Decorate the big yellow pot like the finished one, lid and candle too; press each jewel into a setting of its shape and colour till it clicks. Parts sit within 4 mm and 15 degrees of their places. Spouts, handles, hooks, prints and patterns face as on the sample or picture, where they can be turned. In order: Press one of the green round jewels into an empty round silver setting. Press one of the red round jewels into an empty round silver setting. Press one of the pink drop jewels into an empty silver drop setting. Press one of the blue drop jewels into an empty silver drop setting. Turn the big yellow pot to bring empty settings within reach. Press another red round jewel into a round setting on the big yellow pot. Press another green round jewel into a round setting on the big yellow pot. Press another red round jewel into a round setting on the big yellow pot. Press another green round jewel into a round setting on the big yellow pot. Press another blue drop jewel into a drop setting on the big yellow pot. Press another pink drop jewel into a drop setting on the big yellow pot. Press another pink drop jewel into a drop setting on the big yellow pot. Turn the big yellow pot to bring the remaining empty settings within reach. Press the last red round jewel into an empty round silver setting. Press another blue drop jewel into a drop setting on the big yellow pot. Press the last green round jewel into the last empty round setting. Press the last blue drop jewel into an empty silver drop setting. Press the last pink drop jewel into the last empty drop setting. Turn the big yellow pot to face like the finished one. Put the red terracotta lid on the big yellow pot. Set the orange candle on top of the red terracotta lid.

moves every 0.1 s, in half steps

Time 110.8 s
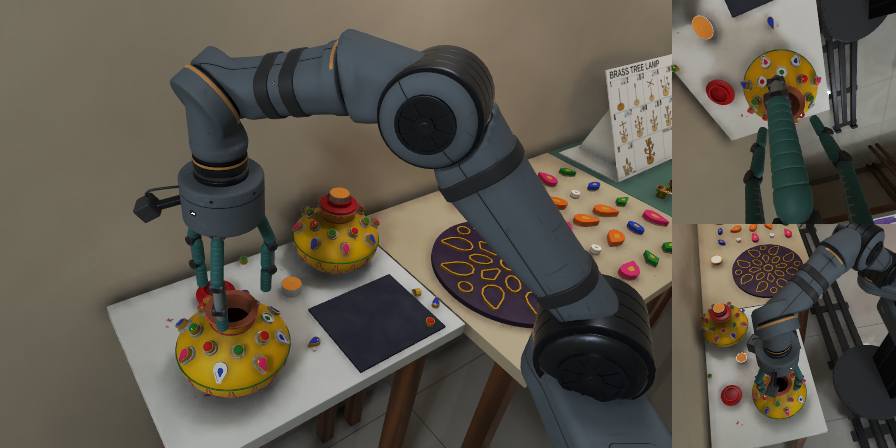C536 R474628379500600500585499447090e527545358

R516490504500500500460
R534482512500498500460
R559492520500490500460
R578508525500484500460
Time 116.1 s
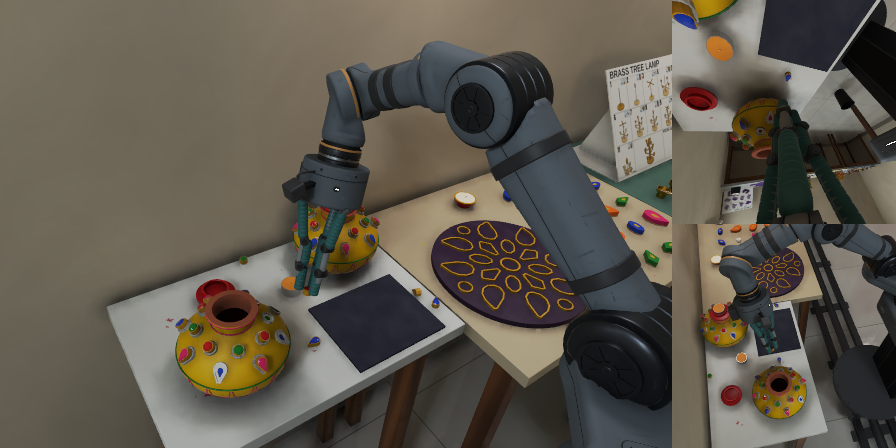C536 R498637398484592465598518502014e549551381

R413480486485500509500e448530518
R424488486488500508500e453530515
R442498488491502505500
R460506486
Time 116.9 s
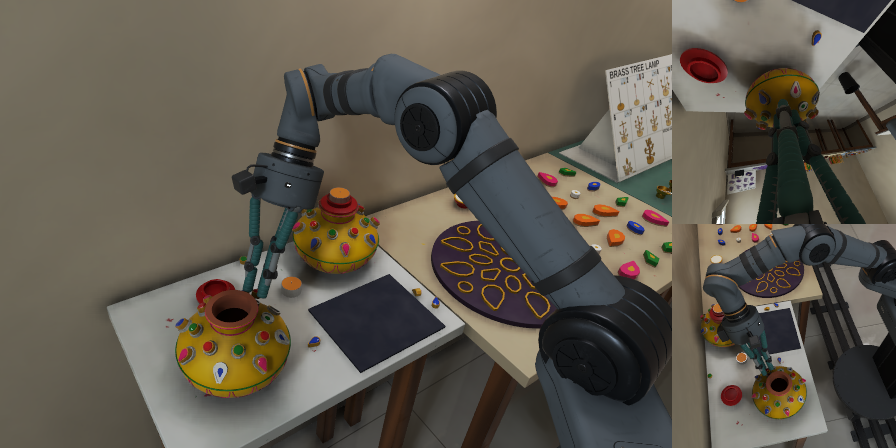C536 R481636394479588457597523500014e537558384

hold
hold
R496504498
R494508498502500501500
R495510496
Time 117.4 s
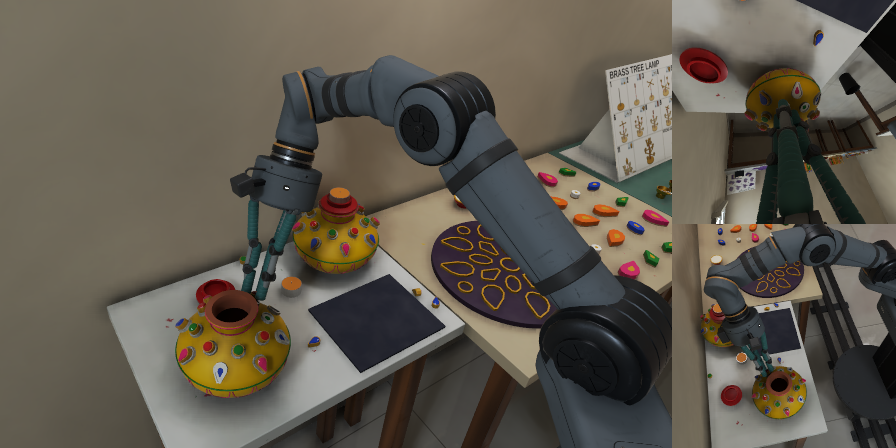C536 R481638393479588458597523500014e536558384

R498508495
R498510495
R496514494
R495518491
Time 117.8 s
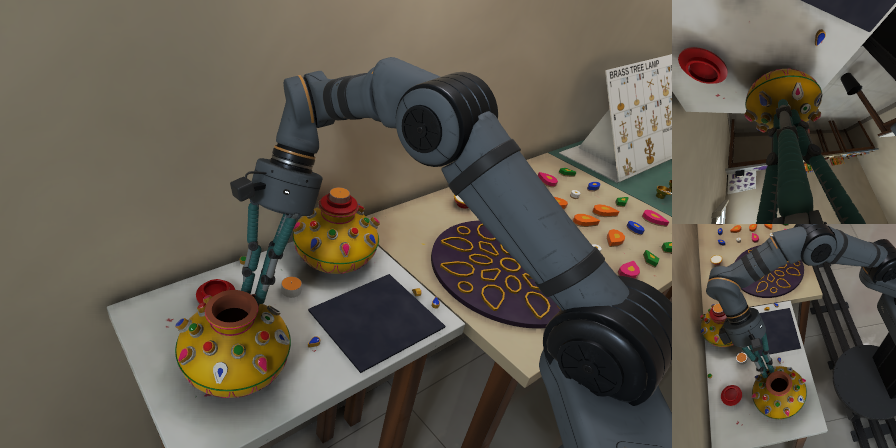C536 R480638393478588458597524500014e537558383

R494524489
hold
hold
R496516494
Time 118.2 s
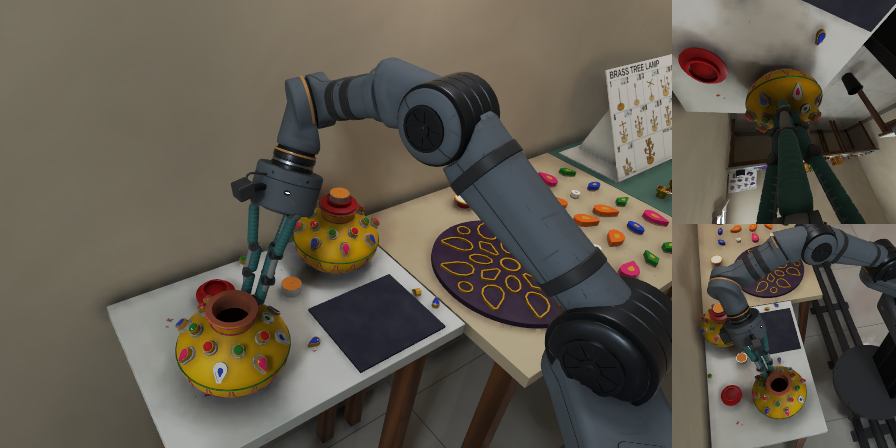C536 R480638393478588458597524499014e537558383

R497510497
hold
hold
R499506497500498500516
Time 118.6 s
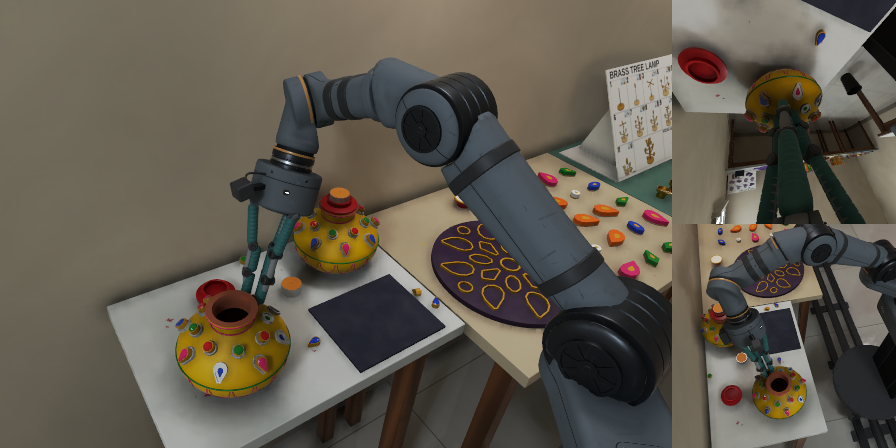C536 R480638393478588458597524500014e537559383

R498502499
hold
R501496503
R511484509503496499500
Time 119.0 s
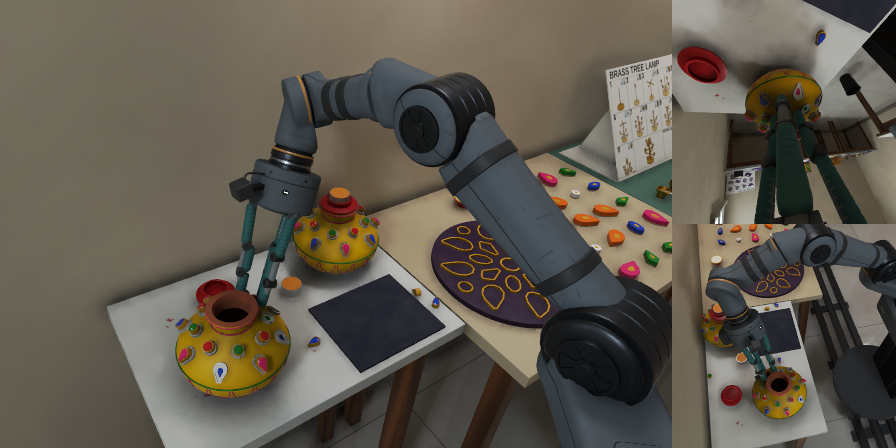C536 R481638393479588458597524501030e536559383

R518474514504488502500
R521480511506478502500
R523492507509470504500
R520502504511464505500
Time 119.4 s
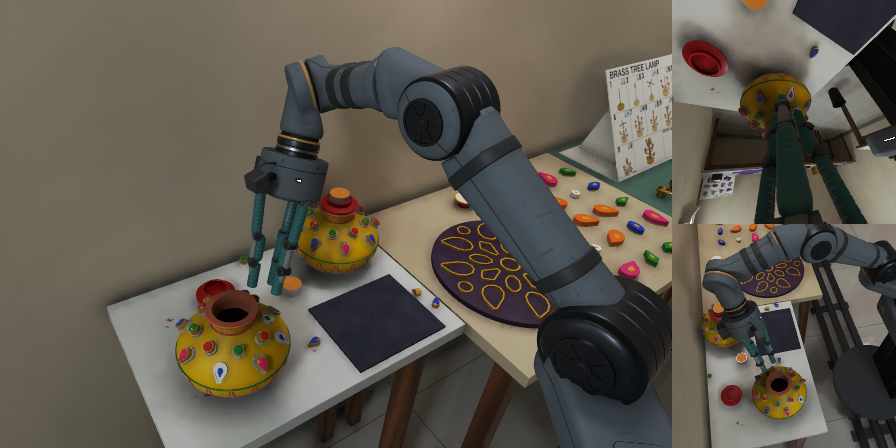C536 R485635395483590459595525516030e537557383

R521506502512464503500
R520510499510466502500
R519512497509466504500
R520512499511466505500
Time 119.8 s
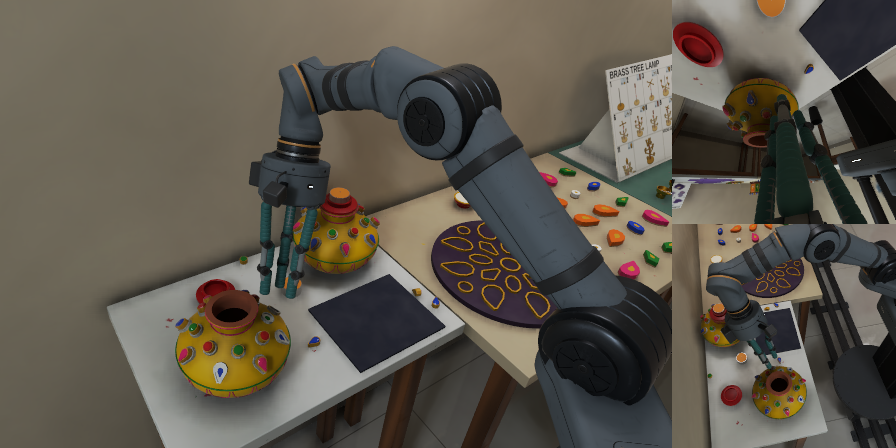C536 R490637395491593464585526546030e537555382

R518512499512466503500
R518514499512466503500
R516516498509466504500
R516516498509466504500
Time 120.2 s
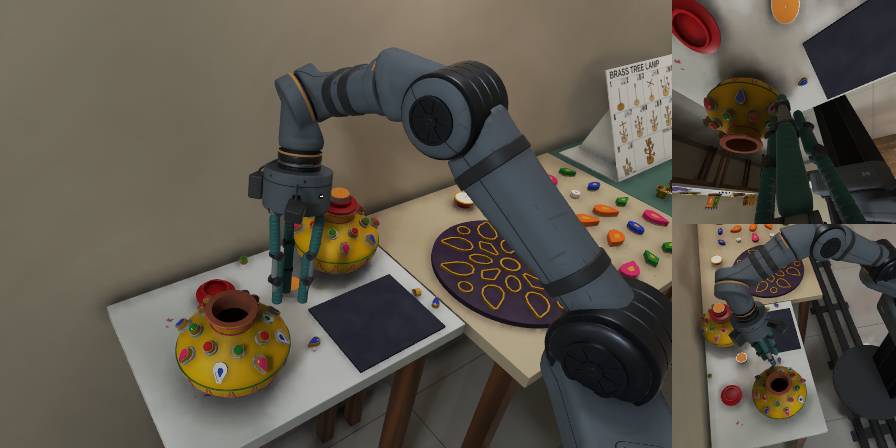C536 R493640395497595469572524565030e537554379

R516516498511464505500
R517516496511466505500
R517516496512466503500e509496482
R514518497512466503500e509500482
